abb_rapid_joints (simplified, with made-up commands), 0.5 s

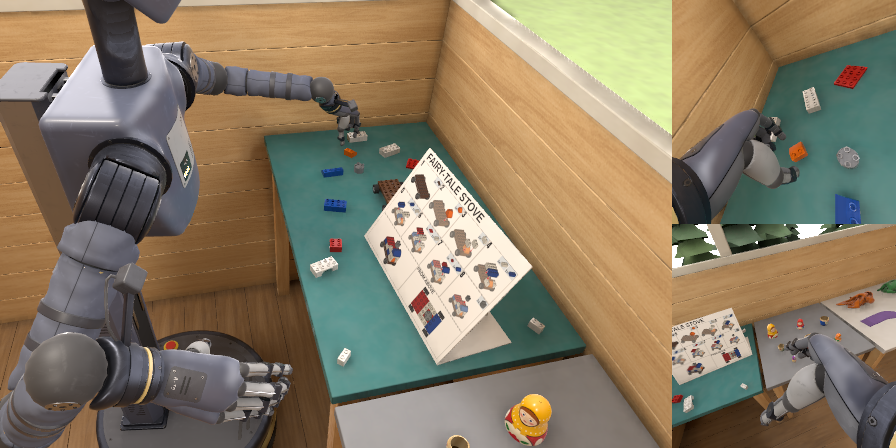R joints -29 38 88 129 -78 98 -142, 259 -441 1142, 30 64 -71, 90 -43 0, 96, tips 15 -12 123, 21 106 124, 4 106 125, -13 107 122, -28 104 102. L joints 6 61 -10 90 32 -61 60, 513 556 853, 7 -6 -100, -70 -71 -1, 30, tips 14 -16 125, 15 -78 126, 7 -44 74, -10 -40 66, -21 -39 60. Torso joints 731. Base. Camera 324 -821 1723, 9 74 -67, 100 -7 5
T_ROB_R: MoveAbsJ [-29.1,37.8,88.1,129.5,-78.2,98.2,-142.4], v10, fine, tool0;
T_ROB_R: g_MoveTo 96.0;
T_ROB_R: Set_thumb [14.9,-12.1,123.1];
T_ROB_R: Set_index [21.1,105.7,124.2];
T_ROB_R: Set_middle [3.9,106.3,125.3];
T_ROB_R: Set_ring [-12.5,106.7,121.6];
T_ROB_R: Set_little [-28.1,104.4,102.2];
T_ROB_L: MoveAbsJ [5.9,61.1,-10.2,90.0,32.4,-61.0,60.2], v10, fine, tool0;
T_ROB_L: g_MoveTo 30.3;
T_ROB_L: Set_thumb [14.3,-15.6,124.8];
T_ROB_L: Set_index [14.7,-78.2,125.9];
T_ROB_L: Set_middle [6.6,-43.5,73.9];
T_ROB_L: Set_ring [-9.7,-40.2,65.9];
T_ROB_L: Set_little [-21.5,-39.5,59.8];
Set_torso [730.8];
Set_base [0.0,0.0,0.0];

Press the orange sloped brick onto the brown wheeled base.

T_ROB_R: Set_thumb [14.9,-12.0,123.1];
T_ROB_L: MoveAbsJ [4.7,57.5,-6.9,91.4,26.7,-66.1,73.0], v30, fine, tool0;
T_ROB_L: g_MoveTo 30.5;
T_ROB_L: Set_thumb [14.4,-15.4,124.8];
T_ROB_L: Set_index [14.8,-78.4,125.9];
T_ROB_L: Set_middle [6.6,-43.6,73.8];
T_ROB_L: Set_ring [-9.7,-40.1,65.9];
T_ROB_L: Set_little [-21.1,-39.5,59.0];
